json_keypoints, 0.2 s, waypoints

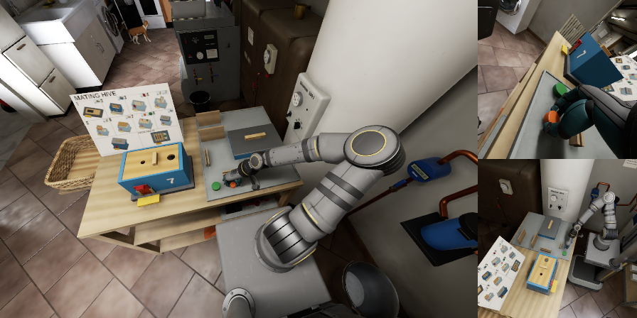R 338 89 30, 0 -1 -100, 34 94 -1, 20, tips 13 21 105, 17 54 105, 3 54 105. Base. Camera 10 141 694, 56 -14 -82, -24 -97 0
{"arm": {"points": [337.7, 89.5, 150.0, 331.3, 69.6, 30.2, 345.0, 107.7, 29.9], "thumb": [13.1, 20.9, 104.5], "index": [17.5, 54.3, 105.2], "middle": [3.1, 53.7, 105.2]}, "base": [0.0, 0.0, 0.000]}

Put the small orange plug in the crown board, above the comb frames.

{"arm": {"points": [337.8, 89.4, 149.9, 334.3, 77.8, 29.9, 342.0, 99.4, 29.8], "thumb": [15.1, 43.9, 96.5], "index": [17.5, 41.3, 100.2], "middle": [4.1, 48.7, 102.3]}}
